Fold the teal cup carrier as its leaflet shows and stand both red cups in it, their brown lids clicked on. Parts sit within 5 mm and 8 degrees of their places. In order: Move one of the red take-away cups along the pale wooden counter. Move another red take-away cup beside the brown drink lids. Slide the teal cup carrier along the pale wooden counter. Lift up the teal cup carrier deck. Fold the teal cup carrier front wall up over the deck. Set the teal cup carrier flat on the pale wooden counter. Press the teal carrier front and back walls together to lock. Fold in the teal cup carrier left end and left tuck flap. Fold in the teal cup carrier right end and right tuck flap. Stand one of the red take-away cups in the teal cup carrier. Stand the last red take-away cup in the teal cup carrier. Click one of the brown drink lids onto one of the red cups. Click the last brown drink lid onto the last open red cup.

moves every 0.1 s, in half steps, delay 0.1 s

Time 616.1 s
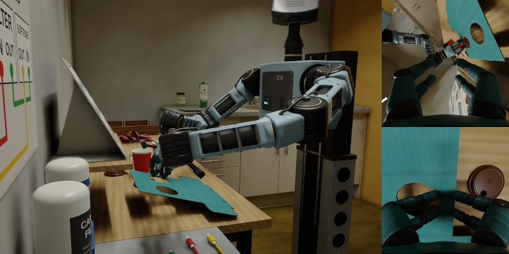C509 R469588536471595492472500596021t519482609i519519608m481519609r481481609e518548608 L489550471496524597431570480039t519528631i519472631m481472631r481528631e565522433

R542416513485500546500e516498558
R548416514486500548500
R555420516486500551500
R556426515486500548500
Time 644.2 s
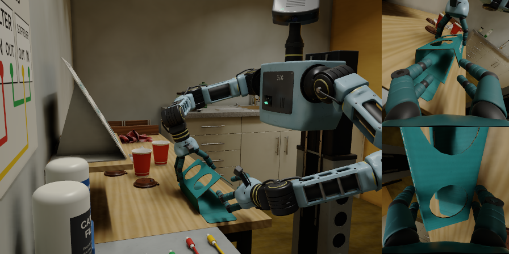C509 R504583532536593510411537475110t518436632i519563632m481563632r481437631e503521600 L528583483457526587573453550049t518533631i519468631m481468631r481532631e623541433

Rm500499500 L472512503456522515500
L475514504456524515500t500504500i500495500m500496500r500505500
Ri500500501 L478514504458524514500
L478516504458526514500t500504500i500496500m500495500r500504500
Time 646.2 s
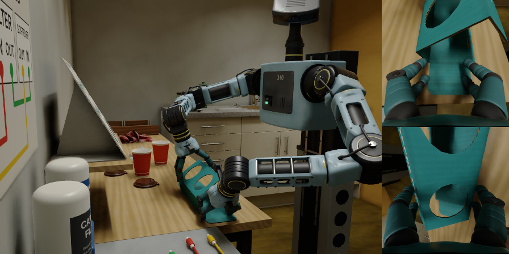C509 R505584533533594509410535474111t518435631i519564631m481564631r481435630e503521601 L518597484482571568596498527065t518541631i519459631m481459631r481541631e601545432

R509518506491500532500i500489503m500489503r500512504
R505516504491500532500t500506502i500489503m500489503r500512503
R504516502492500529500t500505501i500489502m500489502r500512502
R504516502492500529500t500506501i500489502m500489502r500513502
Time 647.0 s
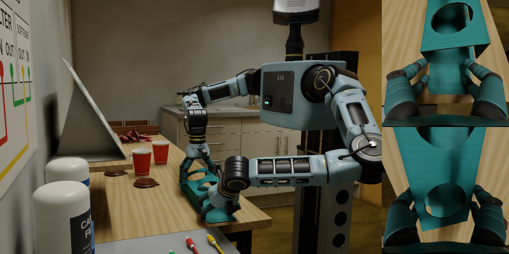C509 R506589534501600500404501474100t519441633i519558633m481558633r481443632e504521609 L518597484482571568596498527065t518541631i519459631m481459631r481541631e601545432

R501512502494498519500t500498500i500499500m500499501r500501501
R501508502497500512500i500500499m500499500
Rt500501501i500497501m500497501r500505502
Rt500505502i500493502m500492502r500511503
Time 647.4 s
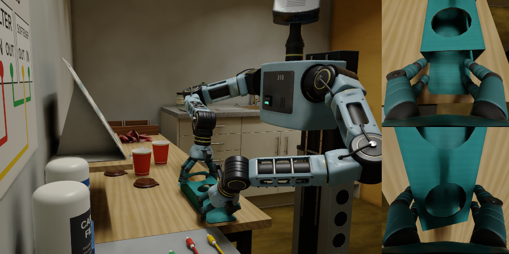C509 R506591534489599497404489473105t519438632i519560633m481560633r481439632e504521610 L518597484482571568596498527065t518541631i519459631m481459631r481541631e601545432

Rt500507502i500490503m500490503r500514503
Rt500509502i500487503m500486503r500516503
Ri500486503m500485503r500516503
Rr500514502
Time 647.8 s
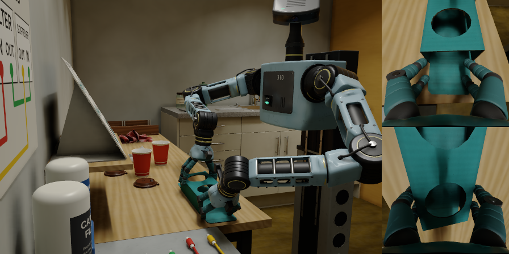C509 R506591534488599496404487474102t519441633i519559633m481559633r481442633e504521610 L518597484482571568596498527065t518541631i519459631m481459631r481541631e601545432

Rt500505501r500512502
Rt500503501i500490502m500489502r500509502
Rt500502501i500492502m500491502r500507502
Rt500501500i500494501m500493501r500505501
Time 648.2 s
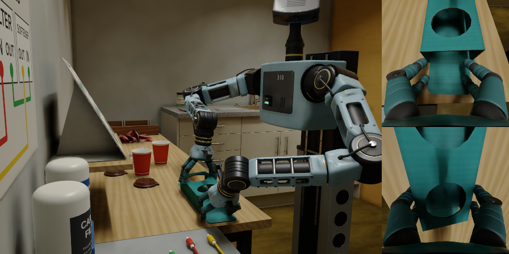C509 R506591534488599496404487474100t519442633i519558633m481558633r481443633e504521610 L518597484482571568596498527065t518541631i519459631m481459631r481541631e601545432

R501504502499500506500t500501500i500495501m500494501r500505501
R504506502497500510500t500503501i500493502m500492502r500507502
R507508502497500512500t500502501i500494502m500493502r500507502
R507510502497500510500t500501500i500496501m500495501r500506501
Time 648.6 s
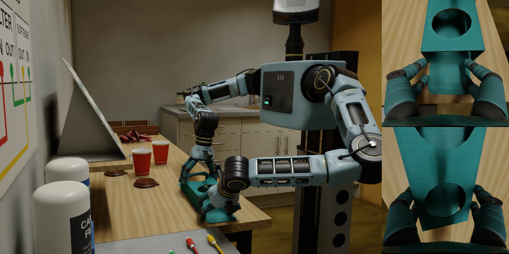C509 R506591534486599496405485474102t519440633i519559633m481558633r481441632e504521610 L518597484482571568596498527065t518541631i519459631m481459631r481541631e601545432

R504508502498500507500
Rt500504501i500492502m500491502r500509502 Lr500499500
Rt500503501i500493502m500492502r500508502
Rt500501501i500495501m500495502r500505502
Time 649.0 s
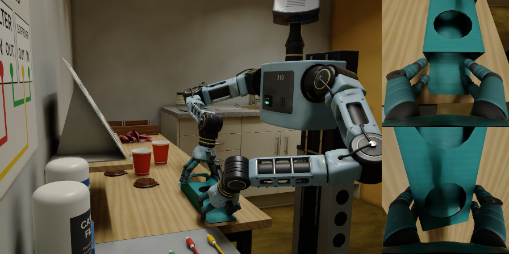C509 R507592534481598494405480474103t519440633i519559633m481559633r481441632e504522611 L518597484482571568596498527065t518541631i519459631m481459631r481541631e601545432

Ri500498500m500497501r500503501 Lr500499501
Rt499500500
Rt500503501i500494502m500493502r500508502
Rt500506501i500490502m500489502r500512502 Lm500500501
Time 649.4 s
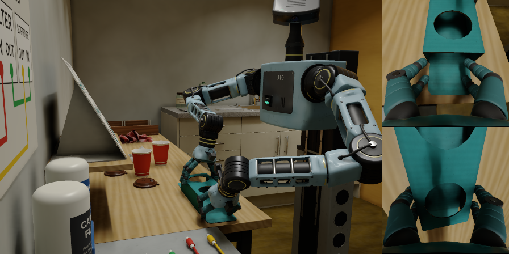C509 R507592534481598494406480474105t518439633i519560633m481560633r481440632e504522611 L518597484482571568596498528065t518541631i519459631m481459631r481541630e601545432

Rt500504501i500493502m500492502r500508502
R498504501t500501500i500499500m500498500r500502500
Rt500497500i500502500m500502500r500498500 Lr500498502
R498506501t500498500r500498500
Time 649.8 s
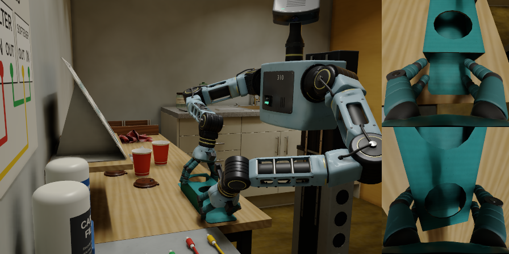C509 R507592534481598494406480474102t518440633i519559633m481559633r481441632e504522611 L518597484482571568596498528065t518541631i519459631m481459631r481541631e602545432

hold
R500506500
R500506500
R500508500i500498500r500503501
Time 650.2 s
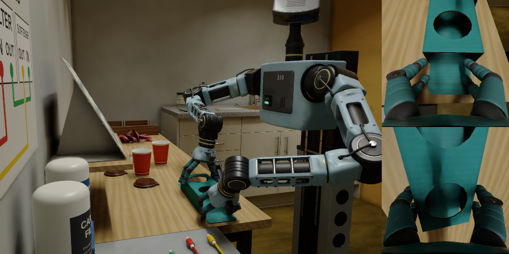C509 R507593535481598494405480474109t518436632i519562632m481562632r481437631e504522611 L518597484482571568596498527065t518541631i519459631m481459631r481541631e601545432

Rm500497501 Lm500499499
Rt500502500
Ri500497501r500504502
R500504500t500503501m500496501
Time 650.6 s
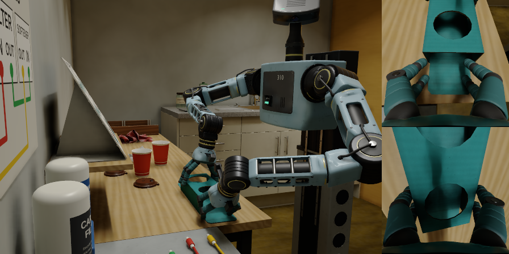C509 R507594535481598494405480474109t518436632i519562632m481563632r481437631e504522611 L518597484482571568596498527065t518541631i519459631m481459631r481541631e601545432

Ri500496501r500505501
Rm500495501r500505501 Lm500501501
Rt500503501r500506501
L504488502499500508500
Rt500504502i500496502m500495502r500506502 L504450502498500514500r500498501
Ri500495502m500494502r500506502 L508414511497500520500
